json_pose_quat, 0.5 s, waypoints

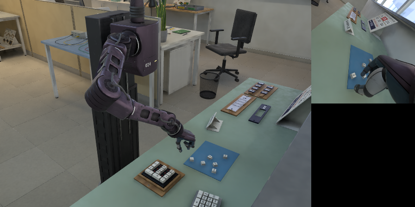R 383 -150 840, 1 2 -100, 55 84 3, 13, tips 13 21 104, 13 58 105, 6 37 62, -8 34 56, -18 33 50. Base. Camera 735 -940 1502, -47 75 -47, 85 53 1
{"arm": {"position": [0.383, -0.150, 0.840], "rotation": [0.001, 0.285, 0.958, 0.013], "gripper": 0.013, "thumb": [0.013, 0.021, 0.104], "index": [0.013, 0.058, 0.105], "middle": [0.006, 0.037, 0.062], "ring": [-0.008, 0.034, 0.056], "little": [-0.018, 0.033, 0.050]}, "base": [0.000, 0.000, 0.000]}

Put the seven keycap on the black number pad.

{"arm": {"position": [0.404, -0.119, 0.816], "rotation": [0.010, 0.535, 0.845, 0.013], "thumb": [0.013, 0.022, 0.104], "index": [0.012, 0.058, 0.105], "ring": [-0.008, 0.033, 0.056]}, "base": [0.000, 0.000, -0.001]}
